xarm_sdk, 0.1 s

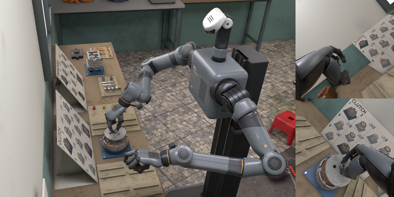R 530 -54 109, 0 1 -100, 97 23 0, 4, tips 16 32 123, 25 59 125, 6 45 63, -14 43 56. L 529 307 198, 64 -12 -75, -74 14 -66, 13, tips 17 -26 108, 26 -67 110, 6 -44 75, -13 -40 67. Base. Camera 731 1221 1154, -23 -80 -55, -97 25 4
right.set_servo_cartesian([529.8, -53.7, 108.7, 179.8, -0.4, 103.3])
right.set_gripper_position(31)
right.move_thumb(16.2, 32.3, 123.1)
right.move_index(24.6, 59.5, 124.5)
right.move_middle(5.6, 45.2, 63.0)
right.move_ring(-13.5, 42.7, 56.5)
left.set_servo_cartesian([528.9, 306.7, 197.8, -139.0, -0.2, -100.6])
left.set_gripper_position(117)
left.move_thumb(17.2, -25.7, 108.1)
left.move_index(25.8, -67.0, 109.5)
left.move_middle(5.6, -43.8, 75.0)
left.move_ring(-13.1, -40.1, 66.7)
base.move(0.0, 0.0, 0.0)

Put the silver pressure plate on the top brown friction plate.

right.set_servo_cartesian([528.7, -49.9, 105.8, 179.8, -0.5, 103.5])
right.set_gripper_position(0)
right.move_thumb(20.6, 47.5, 118.1)
right.move_index(23.3, 45.1, 118.9)
right.move_middle(5.6, 45.3, 63.0)
right.move_ring(-13.4, 42.4, 56.8)
left.set_servo_cartesian([528.6, 306.6, 197.9, -139.0, -0.2, -100.6])
left.move_thumb(17.2, -25.8, 108.0)
left.move_index(26.0, -67.1, 109.5)
left.move_middle(5.6, -43.8, 75.1)
left.move_ring(-13.3, -40.1, 65.9)
